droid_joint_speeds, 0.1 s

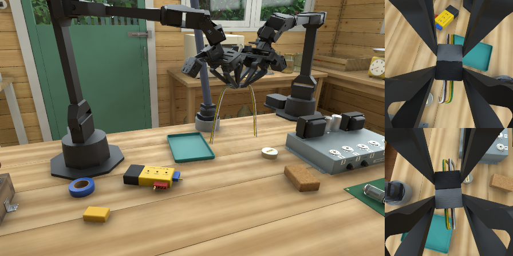R joints 63 -2 96 15 59 147, 215 -56 1034, 0 51 -86, 100 2 1, 34. L joints 68 8 85 13 55 154, 214 -15 1035, 3 -57 -82, -100 -2 -2, 34. Camera 807 -508 1203, -81 44 -39, 47 88 1

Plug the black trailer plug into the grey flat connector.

[0.00, 0.00, 0.00, 0.01, 0.00, 0.01, 0.56, 0.00, 0.00, -0.01, 0.00, 0.00, 0.00, 0.21]
